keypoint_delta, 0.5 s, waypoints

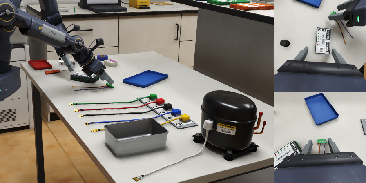R -112 501 1564, 56 73 39, 57 0 -82, 54. L -254 480 1675, 47 87 -17, -34 0 -94, 82. Camera 535, 1 33 94, 100 -3 0

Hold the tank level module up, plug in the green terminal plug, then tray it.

R498509496503500497501500496 L499500500
